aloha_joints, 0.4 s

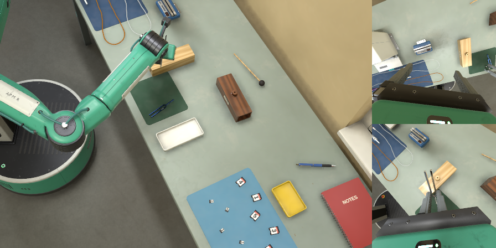R joints 76 29 -79 86 -89 65 -28, 668 -30 158, 8 51 -86, 99 -17 -1, 14. L joints 93 38 -82 82 -89 101 -136, 677 239 289, 0 0 -100, 0 -100 0, 110. Torso joints 628. Camera 728 -947 1377, 2 46 -89, 100 1 3
[1.631, 0.656, -1.426, 1.425, -1.551, 1.756, -2.368, 1.00, 1.325, 0.510, -1.380, 1.499, -1.546, 1.137, -0.485, 0.13, 0.628]

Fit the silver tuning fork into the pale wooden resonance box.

[1.631, 0.657, -1.426, 1.425, -1.551, 1.756, -2.368, 1.00, 1.130, 0.395, -1.125, 1.172, -1.134, 1.171, -1.205, 0.00, 0.628]
